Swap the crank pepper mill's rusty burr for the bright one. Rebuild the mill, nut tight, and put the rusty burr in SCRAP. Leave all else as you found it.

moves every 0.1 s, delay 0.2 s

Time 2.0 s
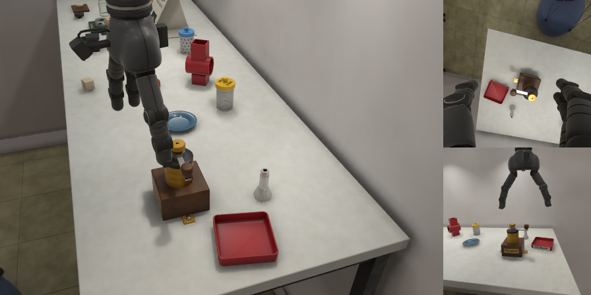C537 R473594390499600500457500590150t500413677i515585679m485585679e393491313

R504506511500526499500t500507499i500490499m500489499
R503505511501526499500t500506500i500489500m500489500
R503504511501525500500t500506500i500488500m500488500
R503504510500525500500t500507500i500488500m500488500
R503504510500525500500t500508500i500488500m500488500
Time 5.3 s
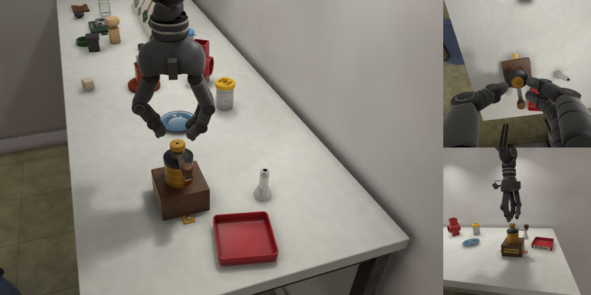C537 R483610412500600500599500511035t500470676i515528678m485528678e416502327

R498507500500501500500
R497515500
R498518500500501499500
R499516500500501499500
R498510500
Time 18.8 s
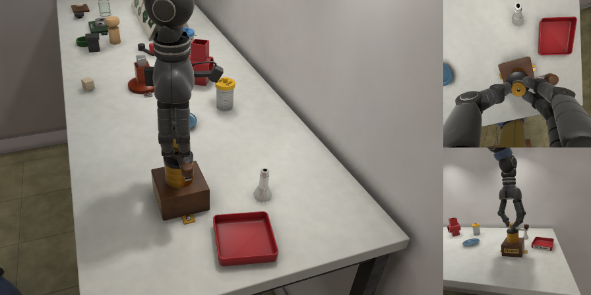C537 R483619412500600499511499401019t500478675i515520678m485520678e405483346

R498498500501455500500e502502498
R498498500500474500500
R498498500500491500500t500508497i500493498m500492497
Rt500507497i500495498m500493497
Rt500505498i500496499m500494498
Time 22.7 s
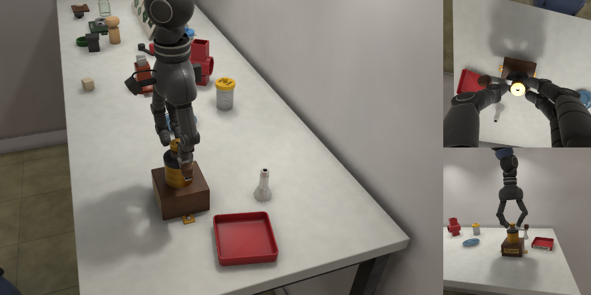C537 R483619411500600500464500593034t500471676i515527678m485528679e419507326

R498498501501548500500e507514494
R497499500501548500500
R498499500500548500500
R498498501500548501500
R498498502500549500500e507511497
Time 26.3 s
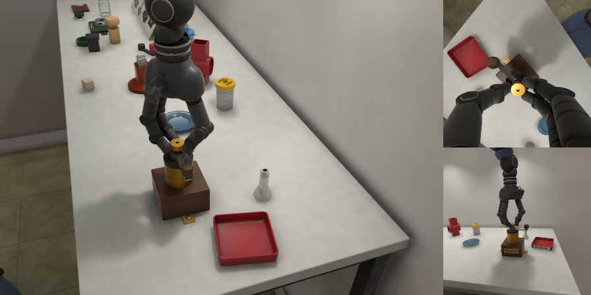C537 R484619411500600500408500538019t500478676i515519678m485519678e414498331

R498498502500449499500e495491507
R497498502500449500500
R497498502500449500500
R497498502500450500500
R497498502501449500500t500510497i500493498m500493498
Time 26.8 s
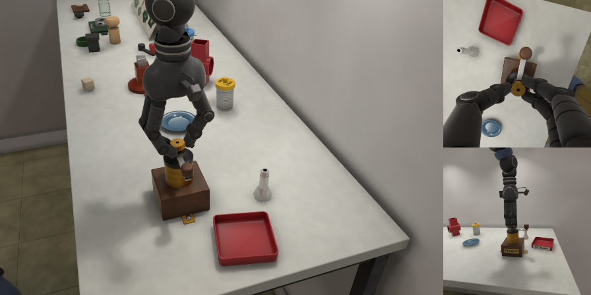C537 R484619412500600499415499447019t500478676i515519678m485519678e411492337

R497498502501449500500
R496498501500449499500t500509497
R496498501500449499500t500508497i500493498m500493498
R497499500500450500500t500507497i500494498m500494498
R497499500500450500500t500506498e497494509
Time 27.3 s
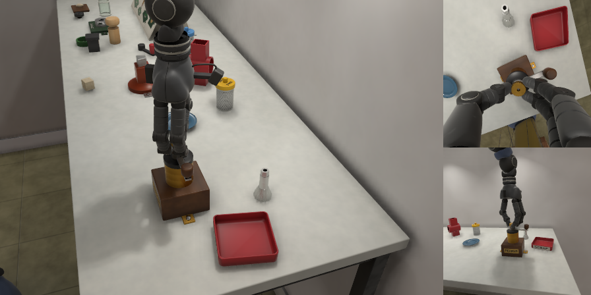C537 R483618412500600500492500400019t500479676i515520678m485520678e406484344

R497499500500451500500e500499502
R497499500500455500500e502502499
R498498500500473500500
hold
hold
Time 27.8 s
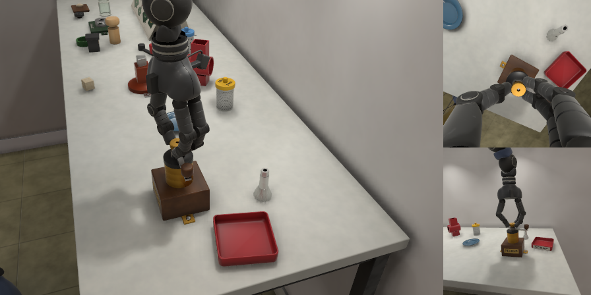C537 R483618412500600500573500432019t500478676i515520678m485520678e403480348

hold
Rt500503499i500497499m500497499
Rt500499500i500501500m500501500
Rt500498500i500502500m500502500
R498499500t500497500i500503500m500503500
Rt500496500i500504500m500504500
Rt500496500i500506500m500506500
Rt500497500m500504500
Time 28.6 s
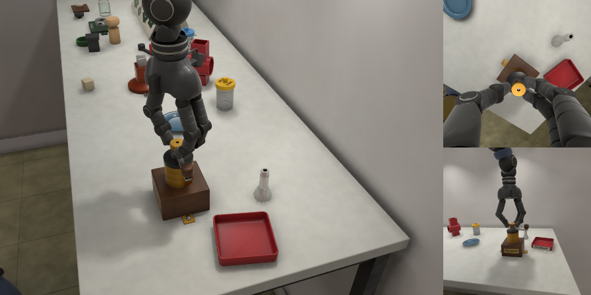C537 R483618412500600500578500438024t500476676i515522678m485522678e403480348

Rt500498500i500502500
R499498501500513500500
R499498501500533500500
R499498501500546500500
R499499500500550500500
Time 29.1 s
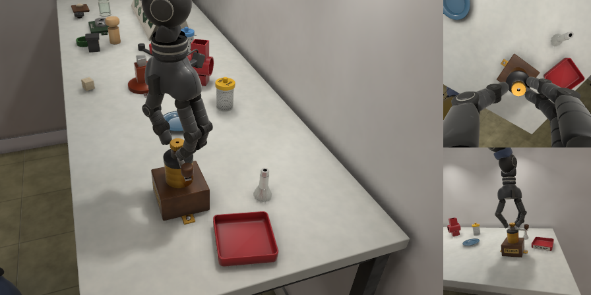C537 R483618412500600500574500432033t500472676i515528678m485527678e403480347

R499499501500550500500
R499499501500551500500
R500499501500551500500e513518486
R500498501500551500500
R500498500500550500500
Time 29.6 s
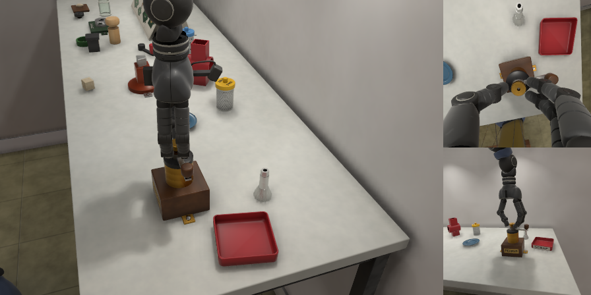C537 R483619412500600500493500400033t500471676i515527678m485527678e408487340

R499498500500550500500
R499499500500550500500
R499499500500550500500
R499498500500551500500
R499498500500551500500e511516491
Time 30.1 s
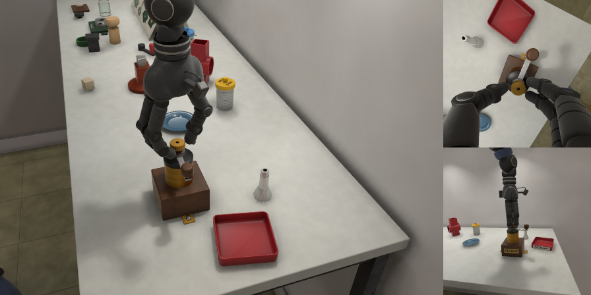C537 R483618412500600500415500447033t500471676i515527678m485527678e412494334

R499499499500550500500
R499499499500550500500
R498498500500550500500
R498498500500551501500
R498499500500550501500
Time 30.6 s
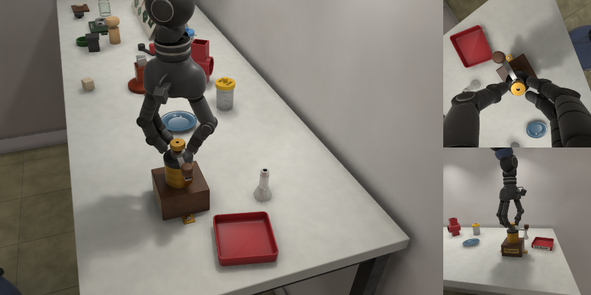C537 R484619411500600500407500537033t500471676i515527678m485527678e416501329

R498499500500549500500e508516493
R498498499500548500500
R498498499500548500500
R498498500500549500500
R497499501500549500500
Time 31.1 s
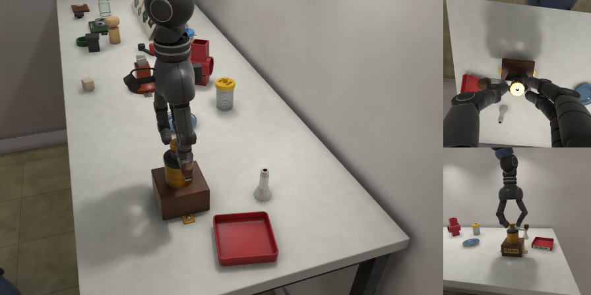C537 R483619411500600500473500596033t500471676i515527678m485527678e419508325

R497499501500548500500
R498498501500548500500e507513495
R498498501500548500500
R498499500500548500500
R498499501500548500500
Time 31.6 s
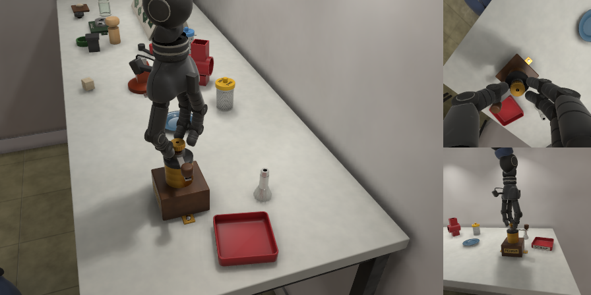C537 R483618411500600500559500581033t500471676i515527678m485528678e421512323

R498498501500547500500
R498498501501534500500
R498498500501515500500
hold
hold
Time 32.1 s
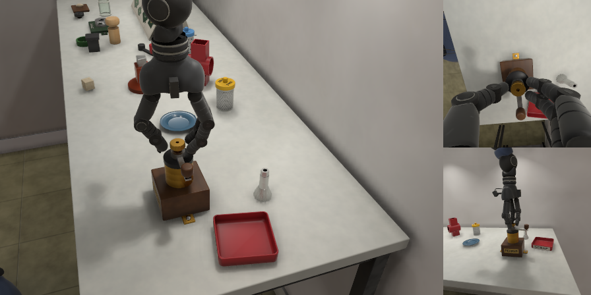C537 R483618411500600500599500513033t500471676i515527678m485528678e422515321

Rt500501500i500498500m500498500
Rt500504500i500495500m500495500
Ri500495500m500495500
Rt500504500i500495500m500495500
Rt500504500i500496500m500496500
Rt500504499i500497499m500496499
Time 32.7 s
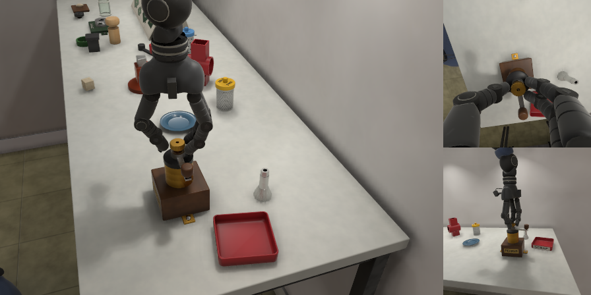C537 R483618411500600501600500510027t500475676i515524678m485524678e422516321

Rt500511496i500491497m500491497
Rt500513495i500490496m500490496
Rt500511496
R499498501500486500500t500511496i500491497m500491497
R499498501500467500500e497491505
R499498500499455499500t500512496
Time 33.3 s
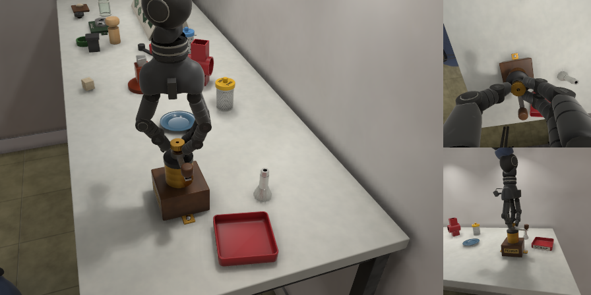C537 R483619411500600501599500512019t500478676i515520677m485520677e422516321

R499498500500452499500t500513495i500491497m500490497
R499498500500451500500t500514495i500490497
R500498500500452500500e499495504
R499498501500452499500
R499498501500451499500t500513495i500491497m500491497
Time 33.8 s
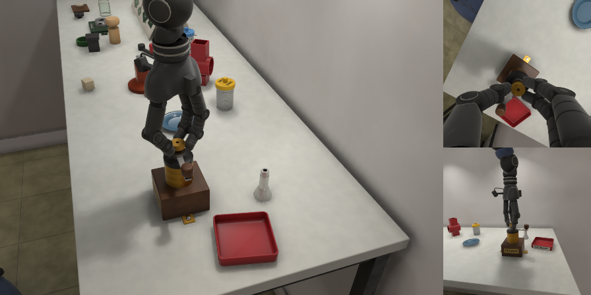C537 R483619411500600500558500581018t500478676i515519677m485519677e420510323

R499498501500452500500
R499498501499452500500i500492497m500492497
R499498502500451499500t500512496e498494506
R499498502500451499500
R499498502500450500500m500493498
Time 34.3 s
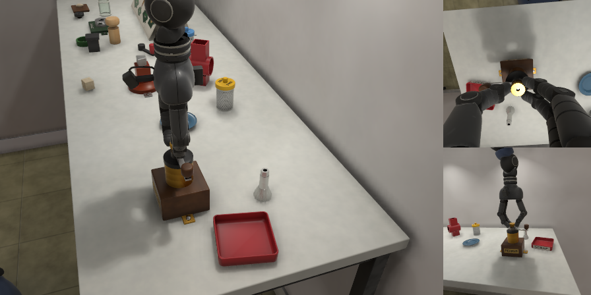C537 R483618411500600500473500596018t500478676i515519677m485519677e417505327

R499498502500450500500
R499498502500450500500
R498498502500449499500e496492507
R498498502500449499500i500493498
R498498502500449500500t500511496m500494498
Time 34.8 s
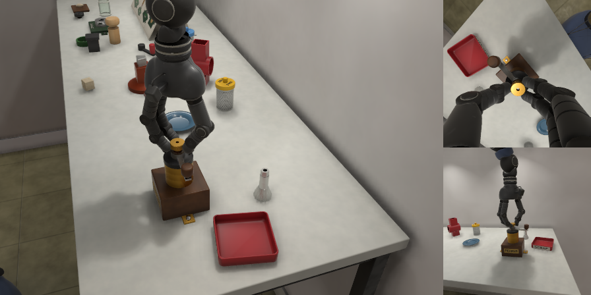C537 R484618411500600500407500536019t500478676i515519677m485519678e415499331

R498498502500449500500
R498498502500450500500
R497498502500450500500
R497498502500450500500
R497498501501449499500e495491508
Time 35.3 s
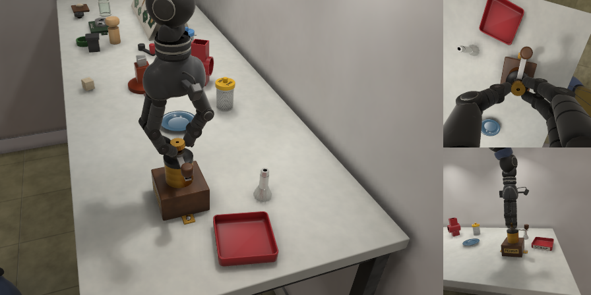C537 R484618412499600500416499446019t500478676i515520678m485519678e411492336

R497498501501449499500
R497498501500450500500
R497498501500450500500
R497498501500449500500
R497498500500449500500t500509497e495493511
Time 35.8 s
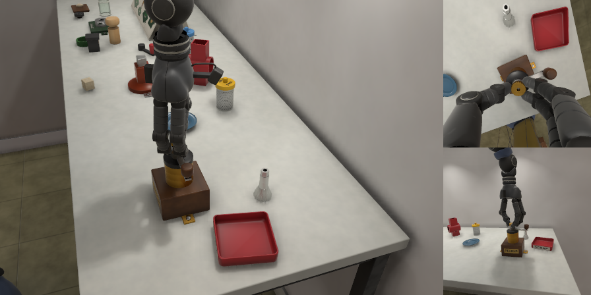C537 R483618412500600499494499400019t500479676i515520678m485520678e406484343

R498498500500450500500e498498505
R498499500501452500500t500508497e501501500
R498499500501466500500e502502499
R498498500500485500500
hold
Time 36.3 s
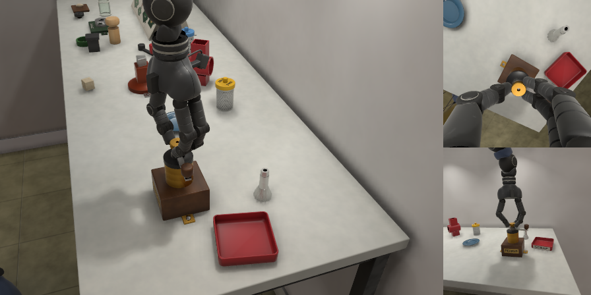C537 R483618412500600500574500433019t500479676i515520678m485520678e403480348

hold
Rt500507497i500493498m500494498
Rt500503499i500497499m500497499
Rt500499500i500501500m500501500
Rt500498500i500502500m500502500
Rt500497500i500503500m500503500
R499499501t500496500i500504500m500504500
Rt500496500i500505500m500505500
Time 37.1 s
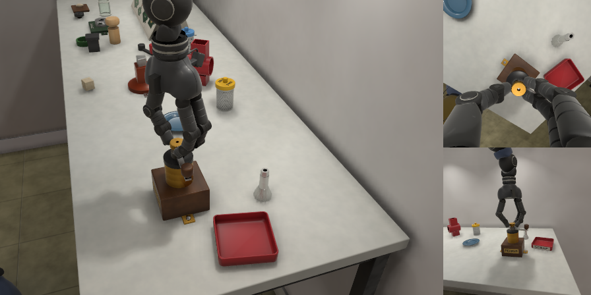C537 R483618412500600500578500438022t500477676i515522678m485522678e402480348

Rt500497500m500504500
Rt500498500
R499498500500515500500
R499498500500535500500
R499498501500546500500
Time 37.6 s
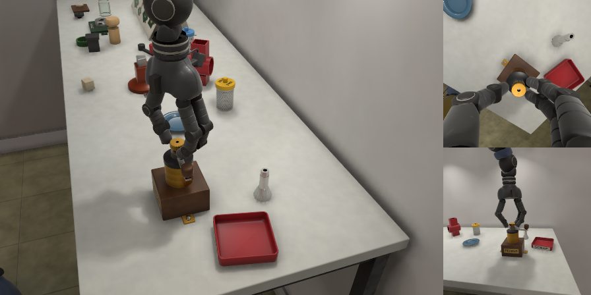C537 R483618412500600500578500438033t500472676i515527678m485527678e403480348

R499498501500549500500
R499498501500550500500e514517485
R499498501500550500500
R500499500500550500500
R500499500499550500500
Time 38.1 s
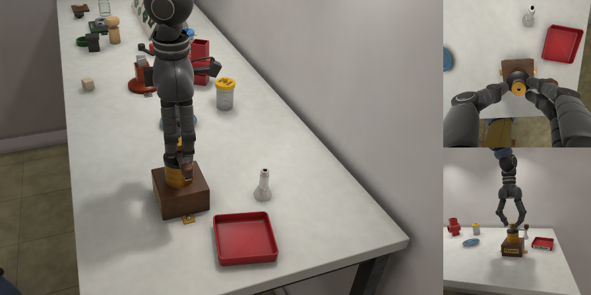C537 R483618412500600500510500401033t500472676i515527678m485528678e407486341

R499498500499550500500
R499498501500550500500
R499498500500550500500
R500498499500550500500e511517489
R500498500500549500500e513522487
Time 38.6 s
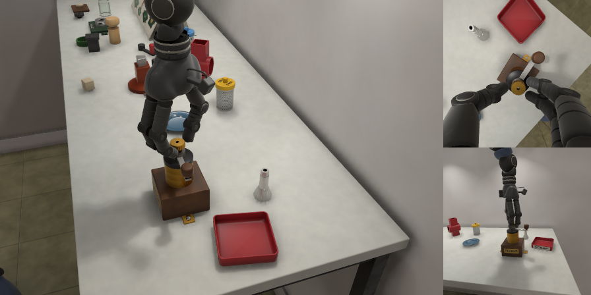C537 R483618412500600500426500432033t500472676i515527678m485528678e411493335

R499498500500550500500e514523487
R498498499500550500500
R498498499500550500500
R498498500500549500500
R498498500500550501500
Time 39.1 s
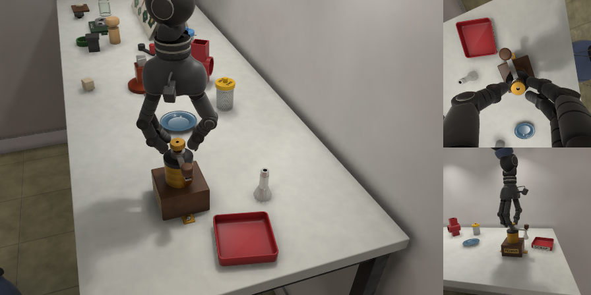C537 R484618412500600500402500518033t500472676i515527678m485528678e416502328

R498498500500550501500e509514495
R498499500500548500500
R499499500500532500500
R499498500500512500500e500498503
hold
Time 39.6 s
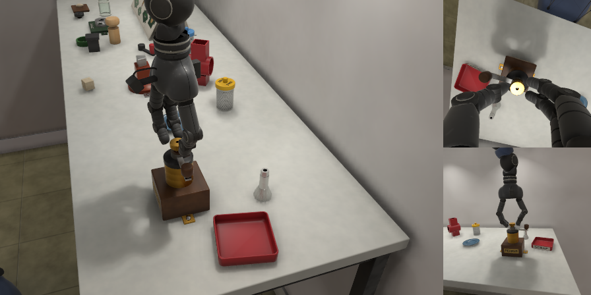C537 R483618411500600500455500589033t500472676i515527678m485528678e419508325

hold
R498499500500500500500
hold
Rt500502500i500497500m500497500
Rt500504500i500495500m500495500
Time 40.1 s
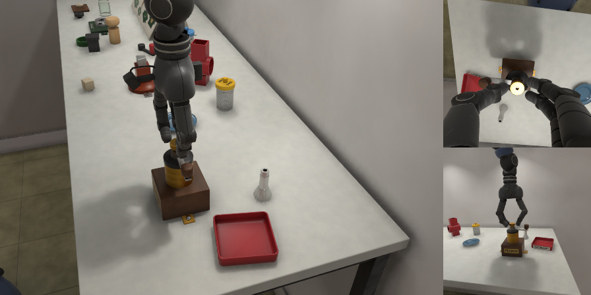C537 R483618411500600500465500594033t500472676i515527678m485528678e418506325

Ri500495500m500495500
Rt500504500i500495500m500495500
R499498500t500501500i500499500m500499500
Rt500509497i500494498m500494498
Rt500517493i500488495m500488495
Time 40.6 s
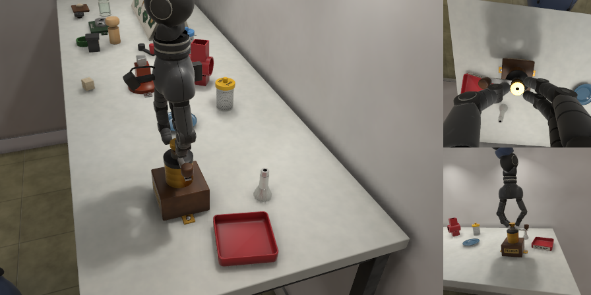C537 R483618411500600500465500594025t500475676i515522678m485522678e418506325

hold
R498498501500498500500t500516494i500489496m500490496
R498497501500482500500t500517493i500487496m500489496e495489508
R499497502500462499500t500520492i500486495m500487496
R498497502500452499500i500485495
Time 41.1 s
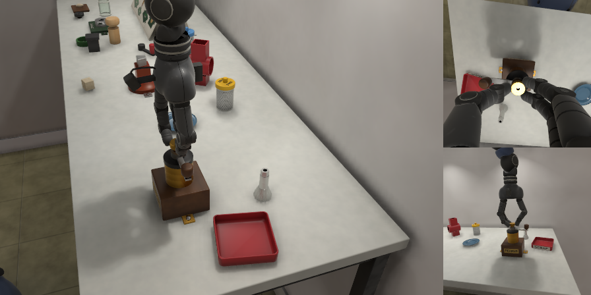C537 R484618411500600500464500593018t500478675i515519677m485518676e418506325

R498497502500449500500t500519492i500486495m500488496
R498497502500449500500t500518493i500487495m500489496
R498497502500450499500
R498497502500450499500t500516494i500488496m500491497e496491508
R498497502500450499500
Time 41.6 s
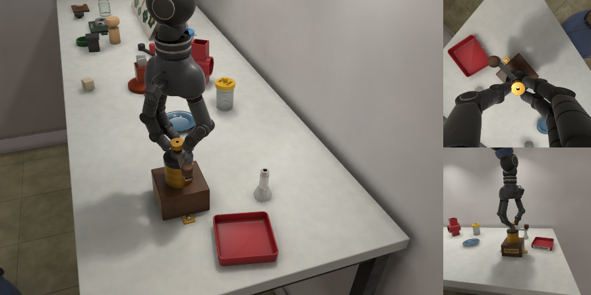C537 R484618411499600500407499537017t500478675i515519677m485518677e414498331

R498497501500450500500i500489496
R498496501500450500500t500515494m500491497
R498497502500450499500t500514495m500492497
R498497501500450499500i500489496
R497496501500450500500t500513495e494491510
